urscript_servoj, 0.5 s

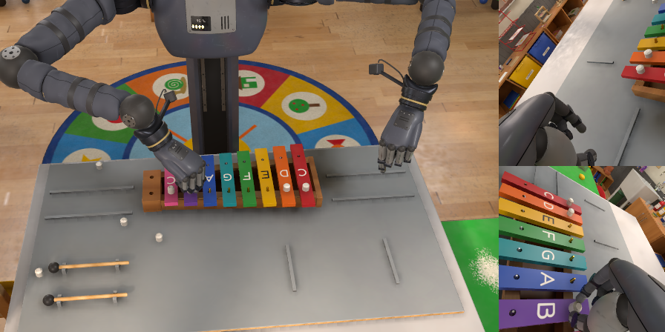R joints 79 43 -87 107 79 -52 4, 513 -66 80, 0 0 -100, 49 87 0, 5, tips 15 32 124, 16 60 125, 6 44 70, -10 41 63, -21 39 57. L joints 107 79 -110 102 101 -50 -14, 522 375 140, 0 0 -100, -84 55 0, 14, tips 15 -27 124, 15 -68 126, 6 -43 74, -10 -40 66, -22 -39 59. Torso joints 634. Camera 1476 -10 1104, -70 6 -71, 7 100 1
servoj([1.3715, 0.7423, -1.5115, 1.8589, 1.3723, -0.8993, 0.0650]) # right
rq_move(243) # right
set_thumb([0.015, 0.032, 0.124]) # right
set_index([0.016, 0.060, 0.125]) # right
set_middle([0.006, 0.044, 0.070]) # right
set_ring([-0.010, 0.041, 0.063]) # right
set_little([-0.021, 0.039, 0.057]) # right
servoj([1.8709, 1.3792, -1.9225, 1.7861, 1.7592, -0.8740, -0.2438]) # left
rq_move(218) # left
set_thumb([0.015, -0.027, 0.124]) # left
set_index([0.015, -0.068, 0.126]) # left
set_middle([0.006, -0.043, 0.074]) # left
set_ring([-0.010, -0.040, 0.066]) # left
set_little([-0.022, -0.039, 0.059]) # left
set_torso([0.634])

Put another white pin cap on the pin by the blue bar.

servoj([1.3498, 0.8990, -1.4472, 1.7736, 1.6084, -0.9288, -0.3101]) # right
rq_move(218) # right
set_thumb([0.015, 0.026, 0.124]) # right
set_index([0.015, 0.067, 0.125]) # right
set_middle([0.006, 0.044, 0.072]) # right
set_ring([-0.010, 0.041, 0.065]) # right
set_little([-0.021, 0.039, 0.058]) # right
servoj([1.8708, 1.3795, -1.9224, 1.7855, 1.7601, -0.8743, -0.2449]) # left
set_little([-0.021, -0.039, 0.059]) # left
